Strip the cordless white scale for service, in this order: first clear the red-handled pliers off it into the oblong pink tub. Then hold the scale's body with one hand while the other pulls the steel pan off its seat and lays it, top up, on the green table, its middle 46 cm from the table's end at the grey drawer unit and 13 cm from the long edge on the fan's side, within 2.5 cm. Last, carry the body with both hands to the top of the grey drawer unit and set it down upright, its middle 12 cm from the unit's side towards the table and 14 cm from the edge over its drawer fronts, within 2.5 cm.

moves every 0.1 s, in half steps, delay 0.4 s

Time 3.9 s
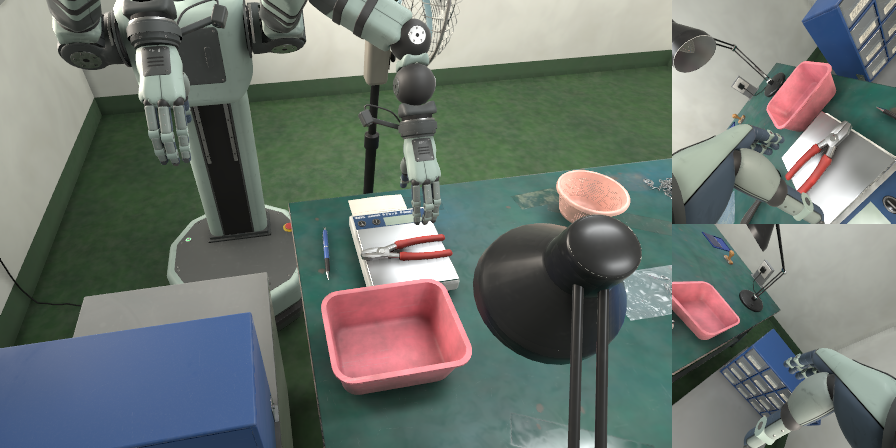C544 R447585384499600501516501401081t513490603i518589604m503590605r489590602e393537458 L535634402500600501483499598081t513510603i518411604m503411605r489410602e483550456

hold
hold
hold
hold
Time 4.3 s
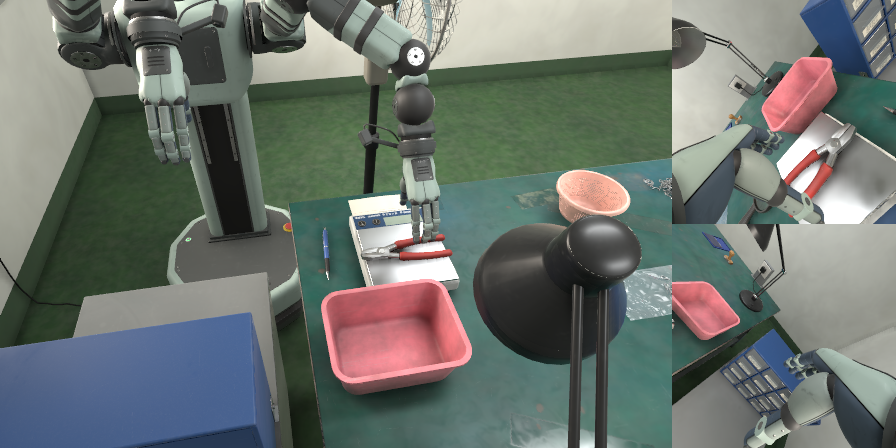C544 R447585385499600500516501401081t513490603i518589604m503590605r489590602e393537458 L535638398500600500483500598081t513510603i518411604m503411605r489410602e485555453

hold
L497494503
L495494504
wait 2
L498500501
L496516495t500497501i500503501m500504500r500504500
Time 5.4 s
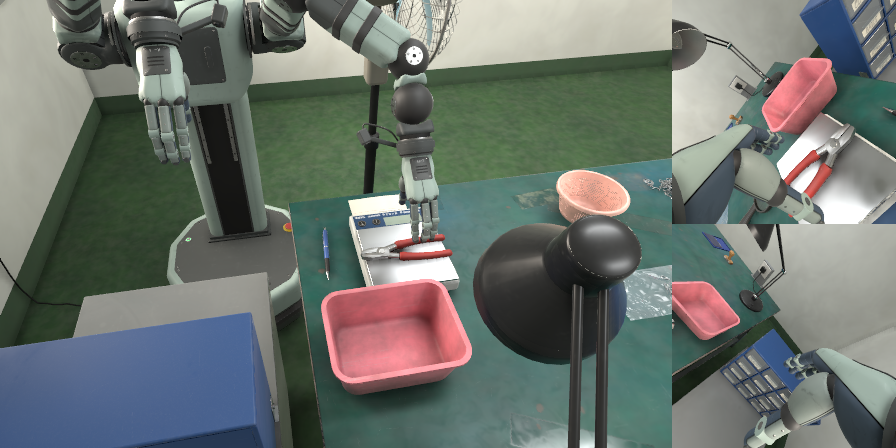C544 R447585385499600501516501401081t513490603i518589604m503590605r489590602e393537458 L534639398500600500483500598081t513510603i518411604m503411605r489410602e484554453

L493534495t500495500i500505500m500505500r500505500
L497530500t500495500i500505500m500505500r500505500
L497526503t500495500i500505500m500505500r500505500
L497514503t500495500i500505500m500505500r500505500
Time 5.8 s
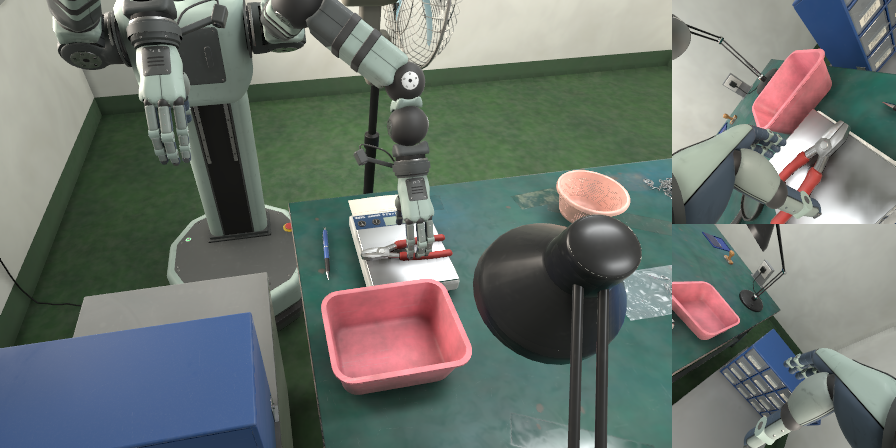C544 R447585384499600501516501401081t513490603i518589604m503590605r489590602e393537458 L533648395500600500483500598073t513504604i518418605m503417605r490417602e485560450

Lt500495500i500505500m500505500r500505500
Lt500495500i500505500m500505500r500505500
R498500501 Lt500495500i500505500m500505500r500505500
L498500501t500495500i500505500m500505500r500505500
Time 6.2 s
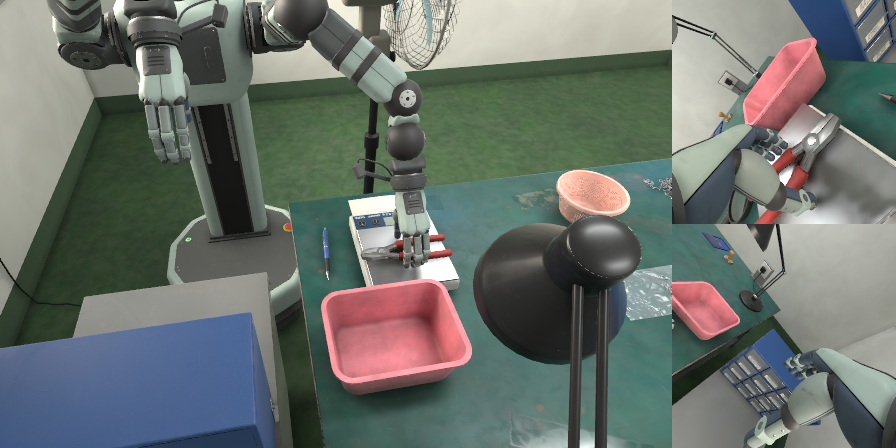C544 R447585385499600500516501401081t513490603i518589604m503590605r489590602e393537458 L532655394500600500483500598061t513498604i518425605m503424605r490424602e486564448

Rt515507502i501506498m500503500 Lt500495500i500505500m500505500r500501500
Rt540532497i502517491m500513497r499506498 Lt500495500i500505500m500505500r500499500
Rt549558483i503524485m500523493r498518492 Lt500495500i500505500m500505500
Rt531574466i504525480m500528487r497522488 Lt500499500i500501500m499500500r499500500
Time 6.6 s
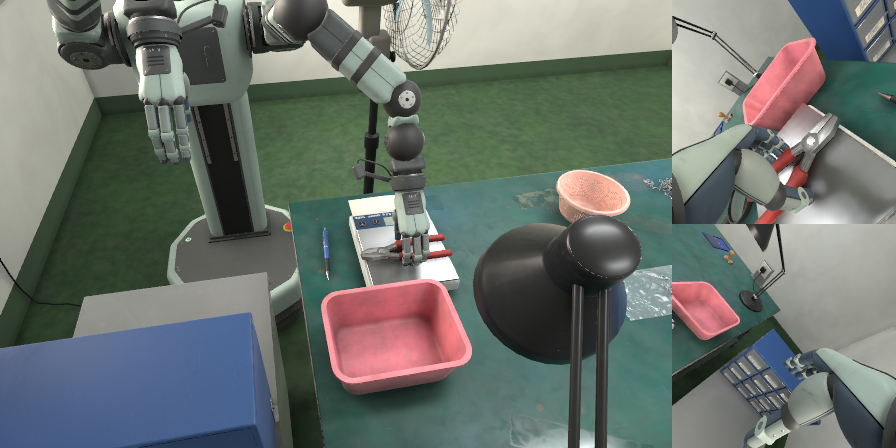C544 R447585385499600500516501401081t513490603i518589604m503590605r489590602e393537458 L532655394500600500483500598052t513494604i517430605m504429605r490429602e486564448

Rt499567463m500521488r497522484 Lt500495500i500502500m500501500r500501500
Rt484542475m500512491
Rt485518491i501503497m501507493r499505496
Rt492504500i501501499m501497502r500499501 Lt500495500
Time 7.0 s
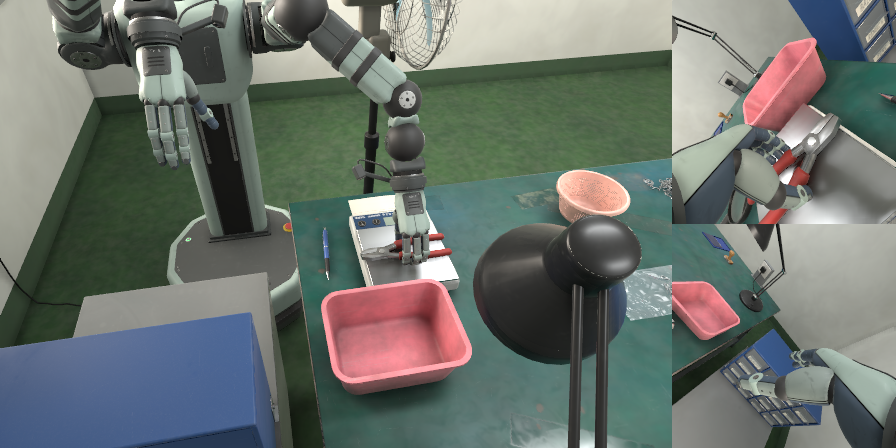C544 R447585385499600501516501401065t561530595i520608594m503608601r488602597e393537458 L532654394500600500483500598046t513491604i518433606m503433605r490429602e486564448

Rt493496507i501493507m500457517r501477514
Rt489490512i502486511m500417500r504433510
Rt483485512i502482513m501421464r506418475
Rt481487508m502454452r504443453
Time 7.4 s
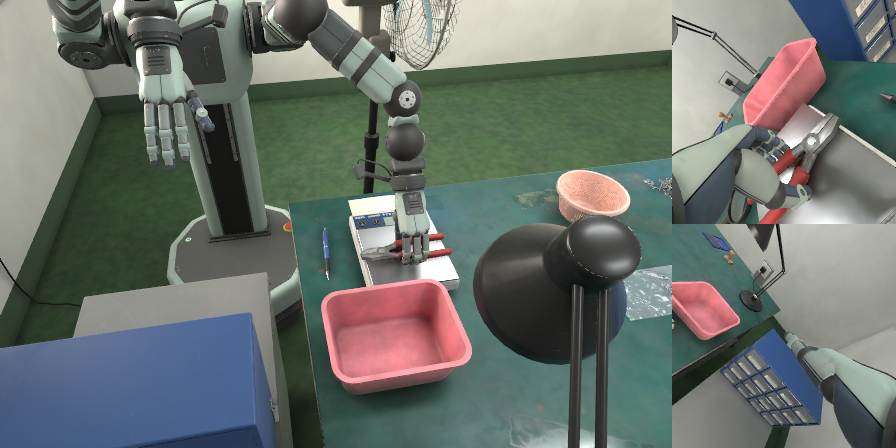C544 R447585385499600500516501401026t552584564i522618585m504626589r486619585e393537458 L532654394500600500483500598046t513491604i518433606m503432605r490430602e486564448

Rt488492503i500491505r502480458
Rt494497501i499492504m500499489
Rt499498501m500500494
R500502503499498498500t500498501m500501496r500500496 Lt500488499i500507499m500504499r500502500
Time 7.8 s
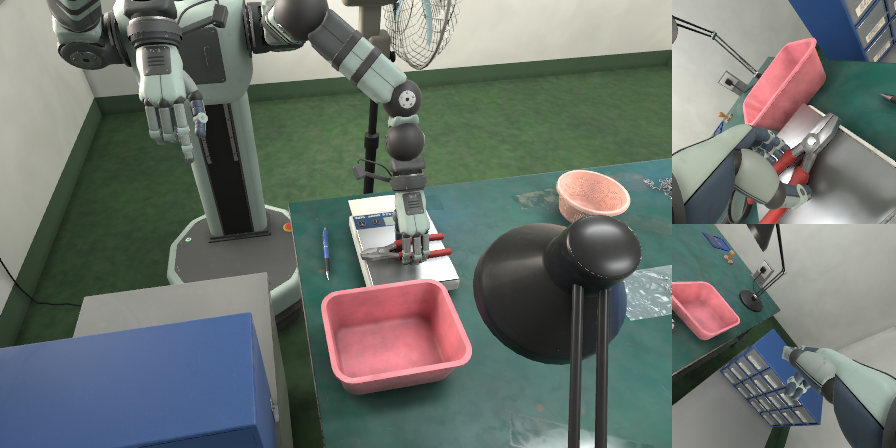C544 R447585385499600501516501401000t536572578i525602597m505537577r491538582e393537458 L532654394500600500483500598046t513491605i518433606m503432605r490430602e486564448

R509518511497490497500t500498500 Lt502472494i500516497m500509498r500504500
R521536522496482495500 L498496501t504459486i499524494m500513497r500506499
R535556533493472495500 L497476500t504458485m500513497r500506499
R547574544491462492500 L496452495t504458484i499525493m501515496r500506499
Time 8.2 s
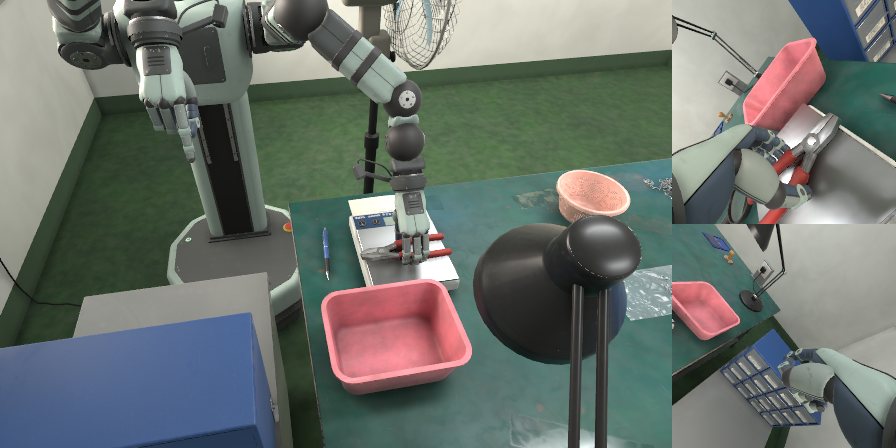C544 R447585385500600500516500401000t527567580i524593602m505533556r491531552e393537458 L532654394500600500483500598046t513490605i518433606m503432605r490430602e486564448

R553584552491456489500 L494426487m501515496r501506499e486472512
R556588555490452488500 L488410473497502500500t502459484i500526493e485472513
R558592554490450488500 L481420446493502498500
R561590551488452489500 L475446417490500498500
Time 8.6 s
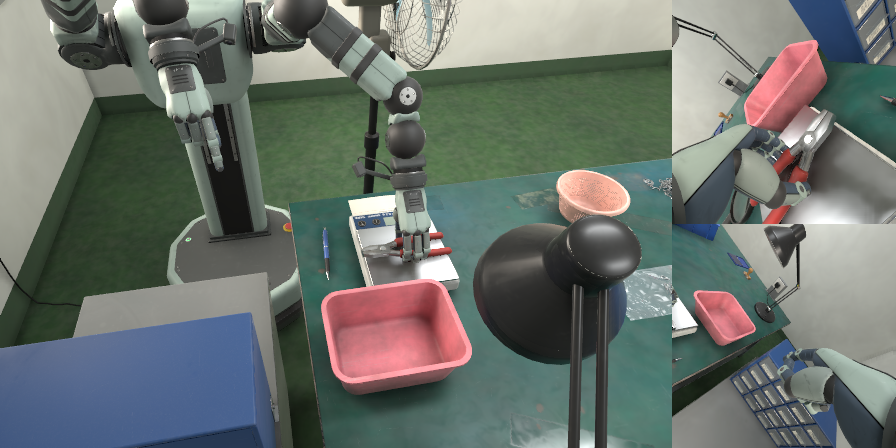C544 R454595390503600497533496406000t527565580i524593602m505534554r491531549e388536456 L532652394500600500483500598041t514487604i517434605m503433605r489432602e486563448

R561594551488452489500 L470476395487500497500
R562596553490452488500 L469496388485500497500
R561592551490452488500 L470502398485500497500
R558590551488452489500 L470502408487500497500
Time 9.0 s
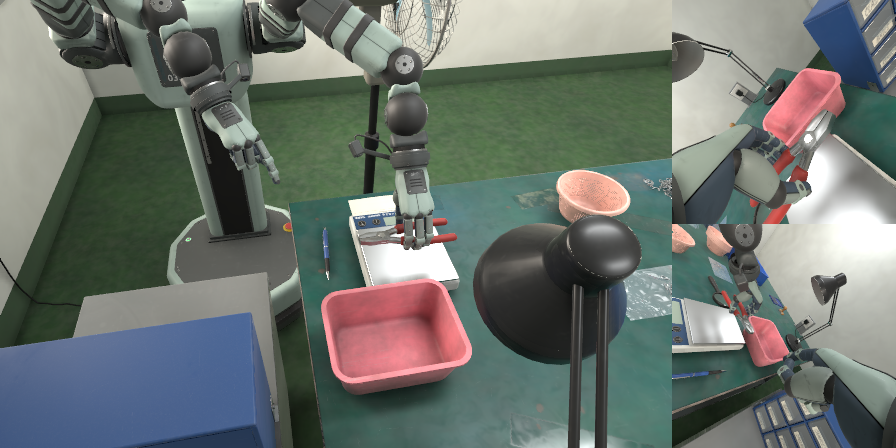C544 R468615401514599492564485425000t527565580i524593602m505534554r491531549e384541448 L529635384501600497483503599041t514487605i516434605m503433605r490433602e483557451

R552582547490456491500 L476500431490500498500
R546570543492462491500 L484498456492500499500
R526540528495476494500 L492498481t500459484
R506512511 L495496497
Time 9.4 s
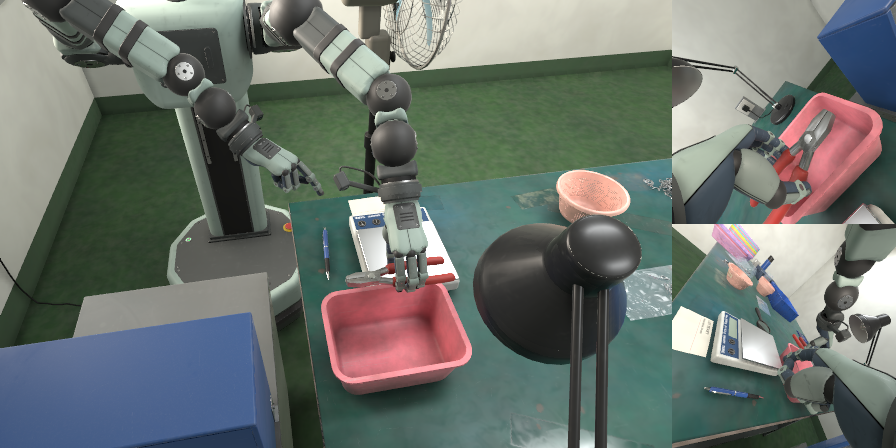C544 R482636412525596491585474454000t527565580i524593602m505534554r491531549e391553440 L523635360502599487484513598041t514487605i516434605m503433605r490433602e484565447

hold
hold
hold
hold
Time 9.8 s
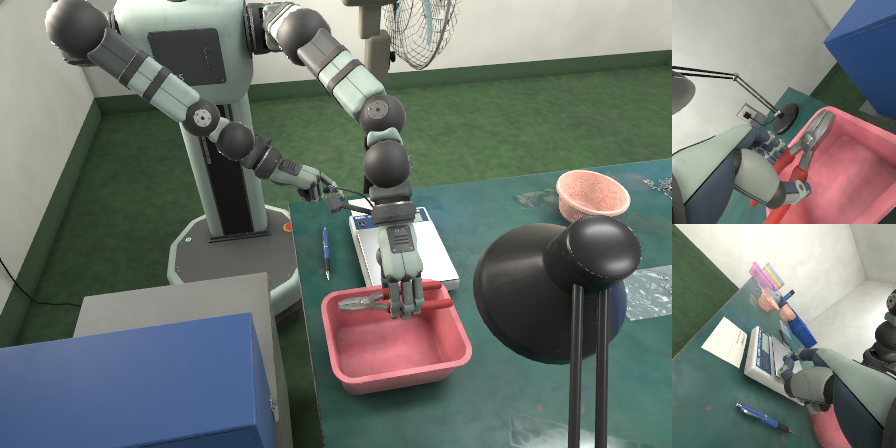C544 R491648419532595493592468476000t527565580i524593602m505534554r491531549e398566435 L521635351502599483483517597041t513487605i516434605m503433605r490433602e487573444

L498500504
R496496501
hold
L497496503
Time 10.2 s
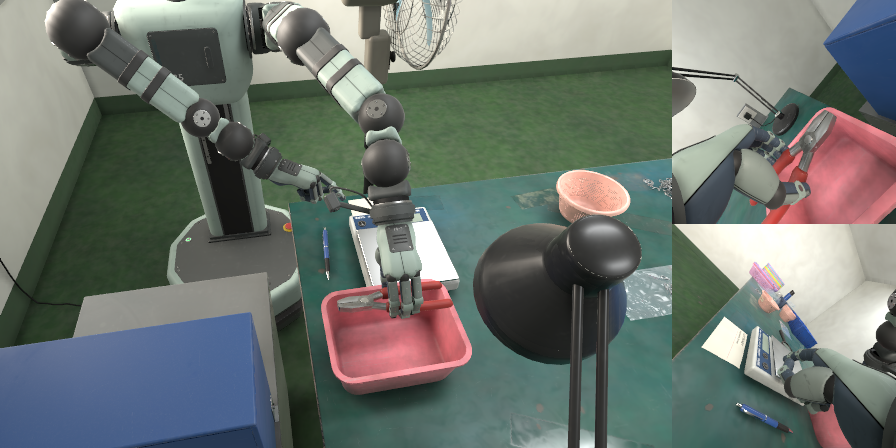C544 R490648419532595493592468476000t527565580i524593602m505534554r491531549e398566435 L521635351502598483484517597041t513488605i516434605m503433605r490432602e487573444

hold
hold
R504506507499496498500e501518492 L497516500
R509514511497492497500 L497540497
R509516511497492497500 L498564494
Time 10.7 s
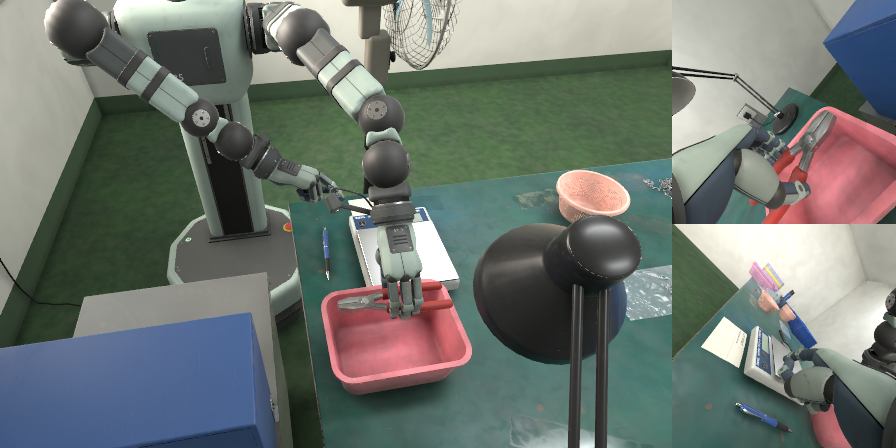C544 R490648419532595493592468476000t527565580i524593602m505534554r491531549e397566435 L521635351502598483484517597041t513488604i516434605m503433605r490432602e487573444

R508514509499492498500 L499574493500498497500
L498570494
R498500504 L496556495
L497542500
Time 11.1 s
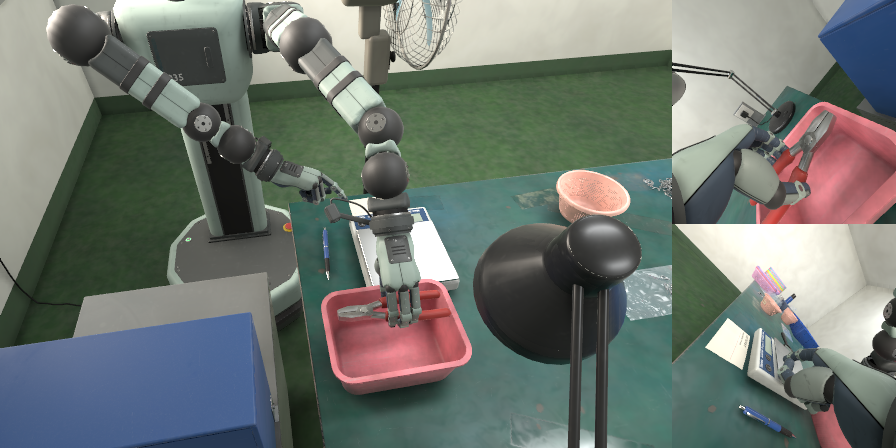C544 R492650420533594493592466480000t527565580i524593602m505534554r491531549e398568434 L521642350502598483484517597041t513487604i516434605m503433605r490432602e488577443

L497532503
L495526504
R498498501 L495522504
L495512504
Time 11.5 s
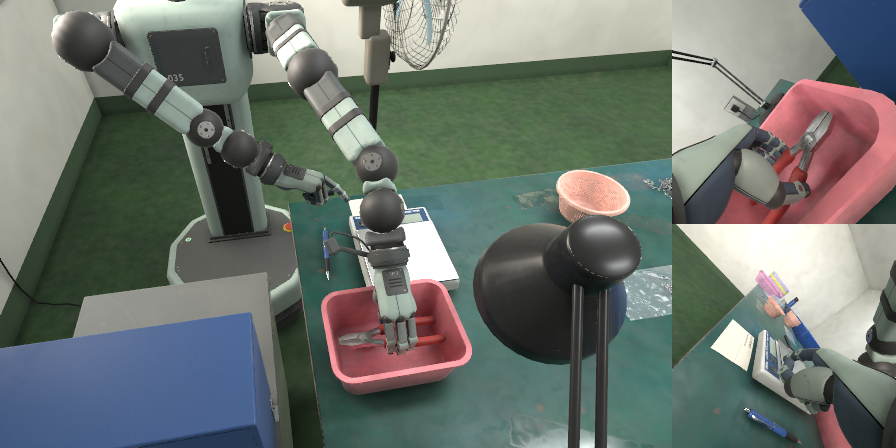C544 R493652421533594494592466482000t527565580i524593602m505534554r491531549e399570434 L521657348503599483483517597041t513487604i516434605m503433605r490432602e490589442

hold
L497498505
hold
Lt500468490i501519495m500511497r500504500
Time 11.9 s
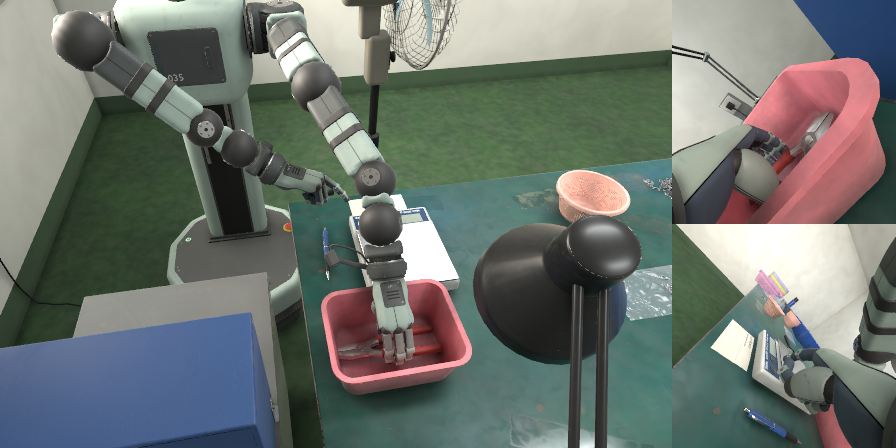C544 R493652421534594494592466482000t527565580i524593602m505534554r491531549e399570434 L521663348503599483483517597041t513488604i516434605m503433605r490432602e491595442

Lt499489498i501507499m500504499r500501500
Lt500501500i499500500m501500500r500499500
Li499499500m500499500
Li499499500m500499500r500499500
Lt500499500m500499500r500499500
Lt500502500i500498500m500497500r500497500
Lt500507500i500494500m500493500r500494500
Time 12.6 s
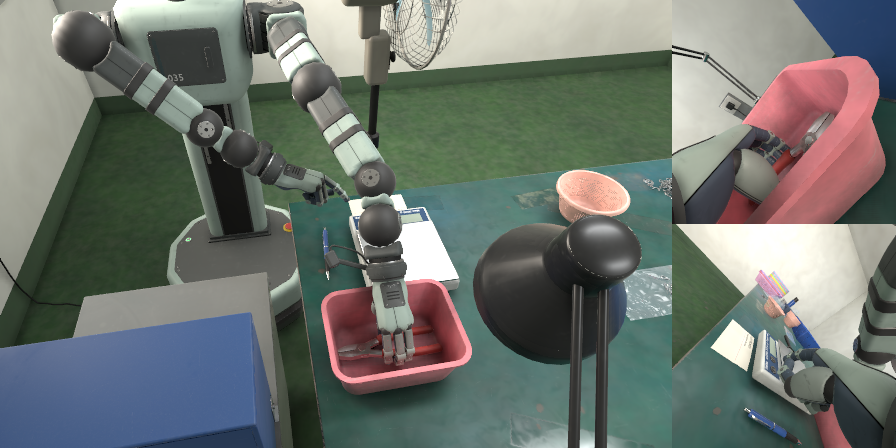C544 R493652421533594494592466482000t527565580i524593602m505534554r491531549e399571434 L521663348504599483483517597044t512489604i517433605m503433605r489432602e492596442

Lt500511500i501490500m500491500r500491500
Lt500512499m500492500r500491500
Lt500510499i501496500m500497500r500495500
Li501500500r500499500
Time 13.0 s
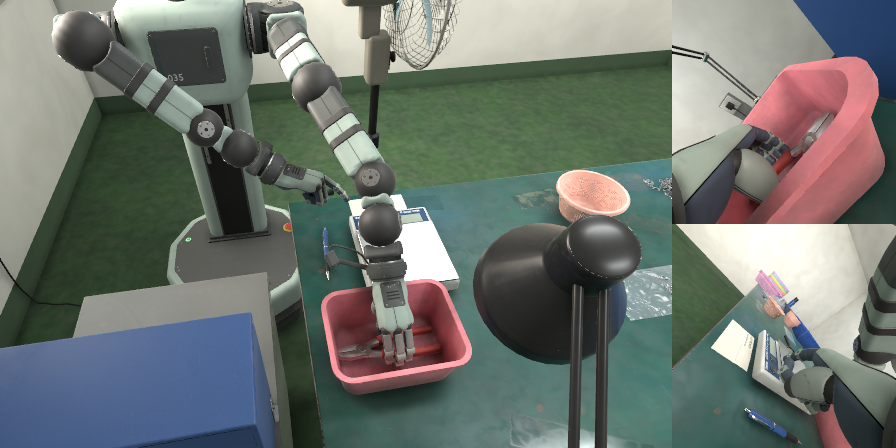C544 R493652421533594494592466482000t527565580i524593602m505534554r491531549e399571434 L521663348503599483483517597047t513490604i516431605m503430605r489430602e492596442

Li500502500m500502500r500502500
Lr500503500
L498498504t500501500i500501500
L498496504
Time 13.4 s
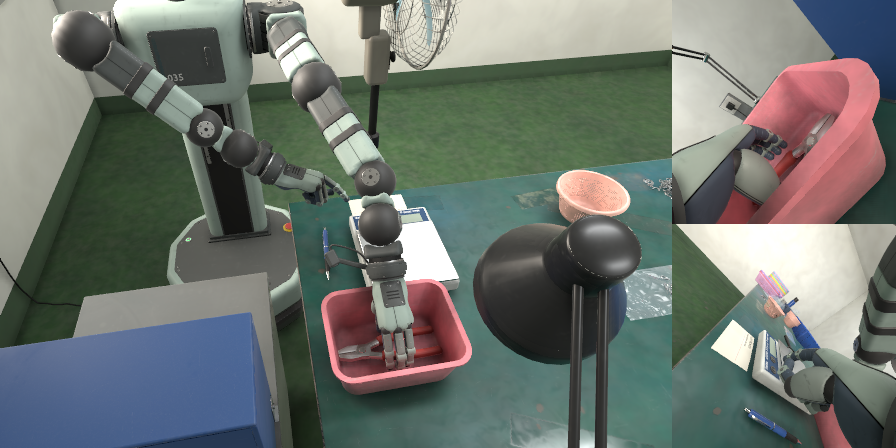C544 R493652421534594494592466482000t527565580i524593602m505534554r491531549e399571434 L521663348503599483483517597066t512500604i517422605m503421605r489420602e492596442

L497490505t500499501
L495468507t500498501
L496442508t500496500
L495414512500502500500
L494396521502508499500
L493410545511530494500t500499500
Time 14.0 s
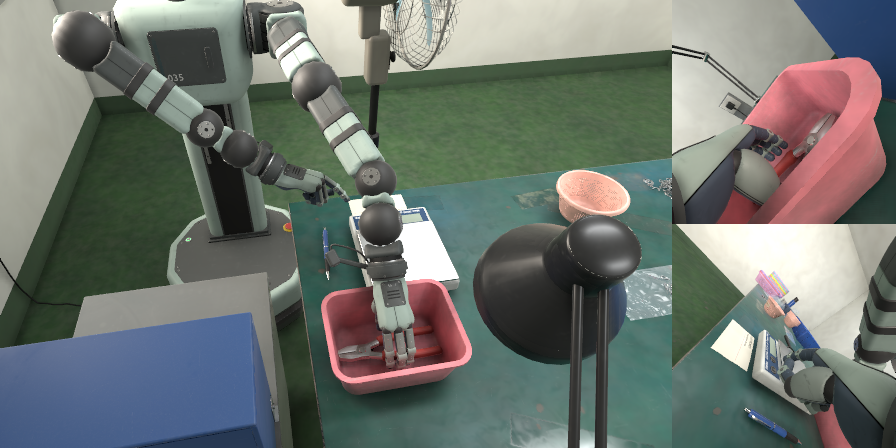C544 R493652421533594494592466482000t527565580i524593602m505534554r491531549e399571434 L521663348503599483483517597067t513502604i518424605m503423605r489423602e491595442

L493436566517554489500
L495468575521568485500
L493488576523574484500
L492500577523576484500e557532512
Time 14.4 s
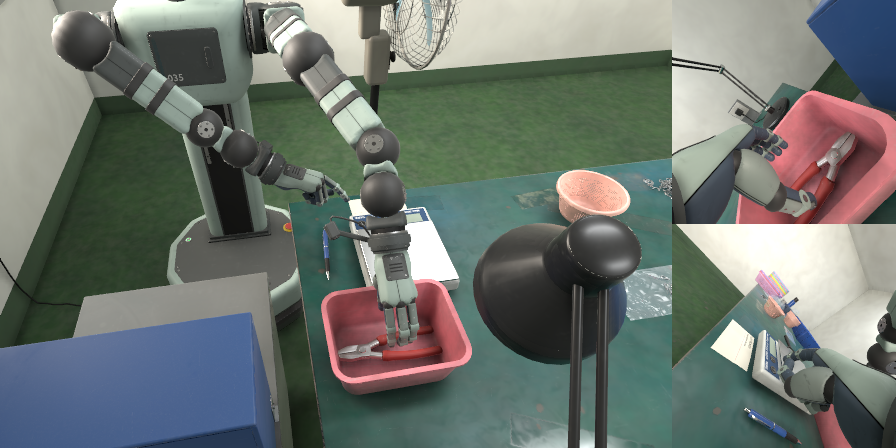C544 R493652421534594494592466482000t527565580i524593602m505534554r491531549e399571434 L521646350503599483486517597063t513498604i518424605m503423605r489423602e488580443

L490504579524576482500e561538514
L488504583526576484500e558528519
L490502581523574484500e544514518
L490504581523574484500e520500512
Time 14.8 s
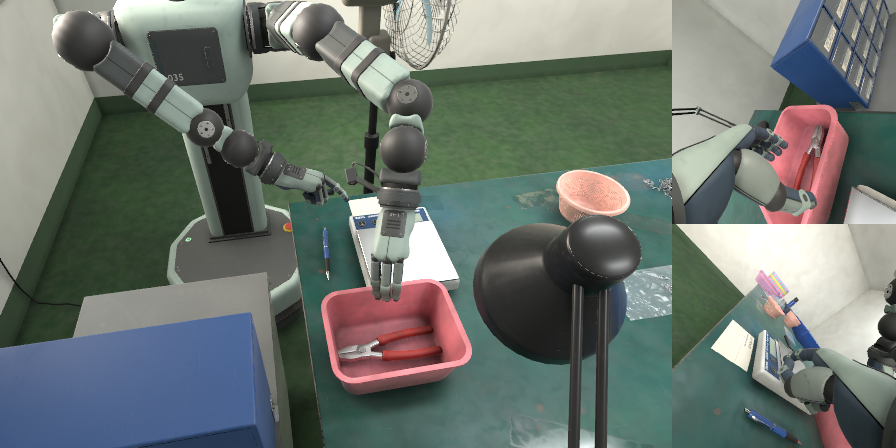C544 R493652421533594494592466482000t527565580i524593602m505534554r491531549e399571434 L520637365509599495533502594062t513498604i518424605m503423605r489423602e495572447

R498500501 L486512580523572484500e501484504
R506514498e504526492 L481534568520562486500e478486492
R513528497e505546488 L480556551515548490500e466498484
R516534494e509548490 L485556528508526494500e472508485
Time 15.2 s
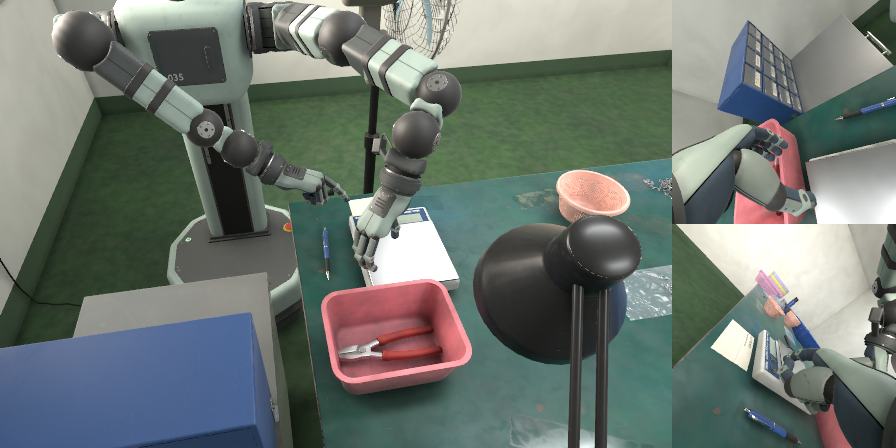C544 R493652421533594494592466482000t527565580i524593602m505534554r491531549e399571434 L519637382521598503577481561062t513498604i518424605m503423605r489423602e505576450

R515532496e509546492 L489546512503510497500e484512490
R507516499e502532493 L494526505e496508495
R501504502e496518493 L495508504e503504500
hold
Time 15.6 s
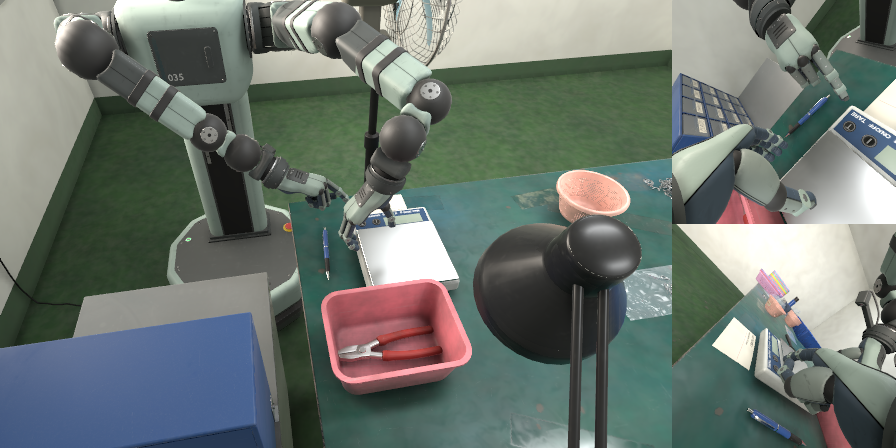C544 R494655421534594494592466482000t527565580i524593602m505534554r491531549e399575432 L516644396533594504593467516062t513498604i518424605m503423605r489423602e500573449

hold
hold
hold
Le507494505
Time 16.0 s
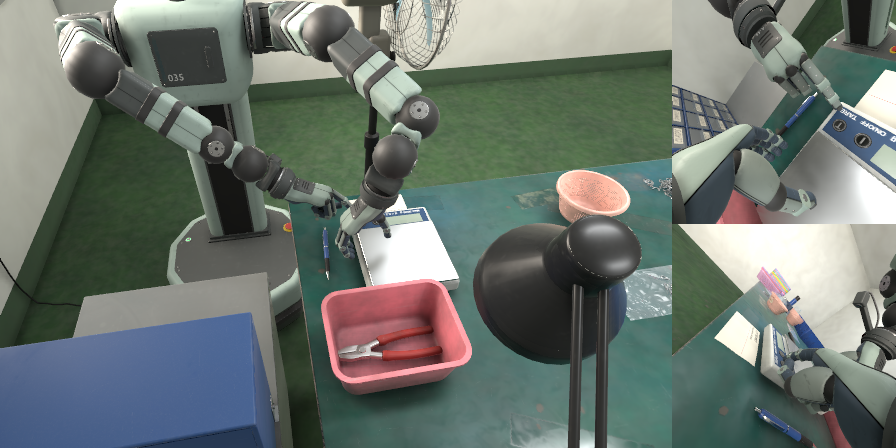C544 R497660420533594494592466482000t527565580i524593602m505534554r491531549e400582431 L515651397534594504593466512062t513498604i518424605m503423605r489423602e497573448

L498498504e509482511
Le510480512
Le512480514
Le514482514
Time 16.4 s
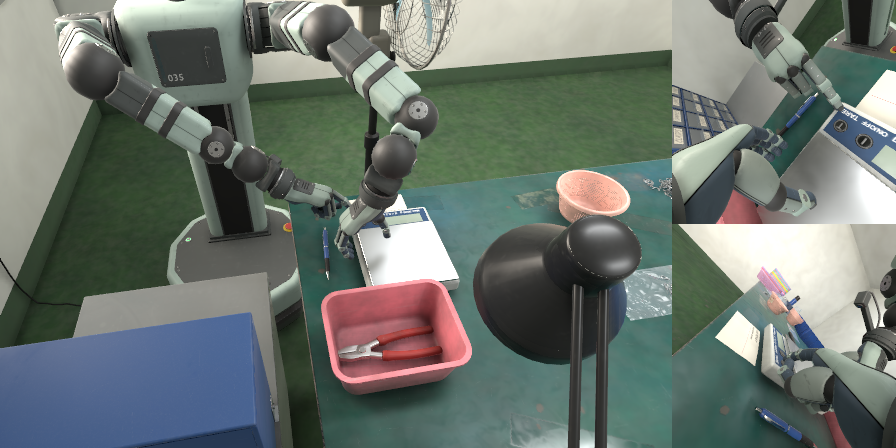C544 R497660420533594494592466482000t527565580i524593602m505534554r491531549e400582431 L515651397534594504593466512062t513498604i518424605m503423605r489423602e497573448

R497498500 Le514486514
Le516488513
Le516492513
Le516496510
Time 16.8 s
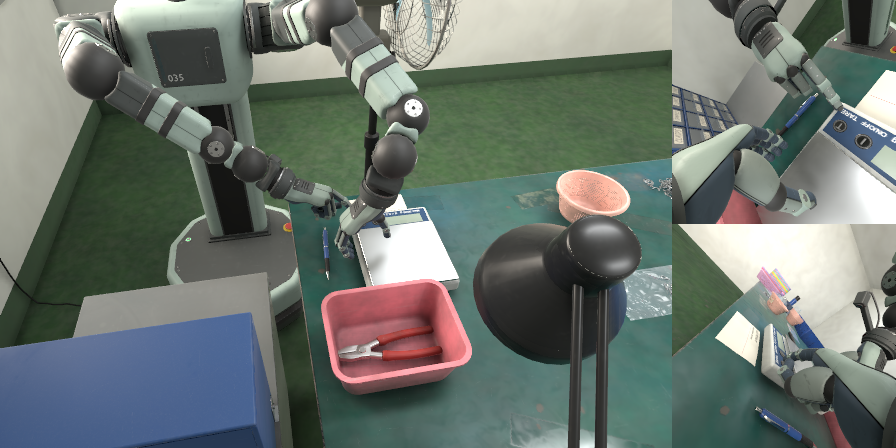C544 R497660420533594494592466482000t527565580i524593602m505534554r491531549e400582431 L515651397534594504593466512062t513498604i518424605m503423605r489423602e499568451

Le518500509
L498500501e518502509
Le518506509
Le518510506
